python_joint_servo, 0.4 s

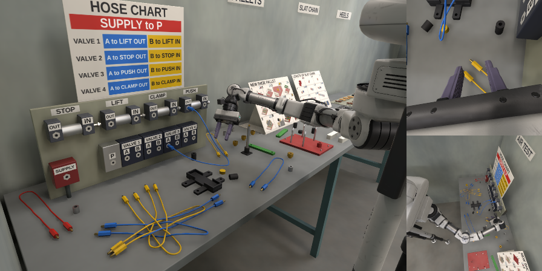R joints 36 78 -76 65 -67 99 -89, 809 69 85, -33 54 -77, 85 52 0, 40. Torso joints 610. Base. Camera -50 710 504, 79 -50 -36, -53 -85 2
arm.servo_j([0.628, 1.362, -1.331, 1.131, -1.171, 1.723, -1.560])
arm.gripper.move(0.040)
torso.move(0.610)
base.move(0.000, 0.000, 0.000)

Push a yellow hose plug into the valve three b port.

arm.servo_j([0.590, 1.352, -1.351, 1.040, -1.197, 1.736, -1.654])
